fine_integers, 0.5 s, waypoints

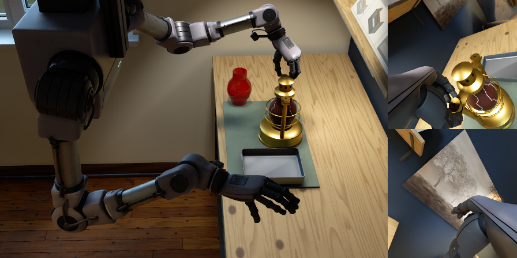R 506 -220 301, 65 -25 -72, 72 -12 69, 96, tips 15 -12 123, 26 105 124, 5 106 125, -16 106 122, -40 102 103. L 551 498 232, 0 0 -100, -79 61 0, 27, tips 15 -25 124, 22 -68 125, 5 -67 125, -11 -40 65, -27 -38 59. Base. Camera 430 -1086 1230, -10 78 -62, 99 11 -2
50550,-22026,30126,18997,15164,4940,9600,1502,-1204,12307,2592,10543,12443,500,10635,12532,-1610,10620,12174,-3973,10203,10318,55076,49775,23238,13793,-28223,-66,2722,1473,-2538,12423,2235,-6791,12516,500,-6729,12491,-1133,-3997,6453,-2709,-3773,5853,0,0,0

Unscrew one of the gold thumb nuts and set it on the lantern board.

50502,-22072,30141,19028,15212,4933,9600,1499,-1201,12307,2591,10539,12445,500,10631,12533,-1610,10615,12175,-3972,10200,10320,55099,49577,23238,13124,-28523,97,683,1551,-3514,12303,2211,-6247,12446,500,-6110,12397,-1131,-4002,6452,-2709,-3784,5751,42,36,3
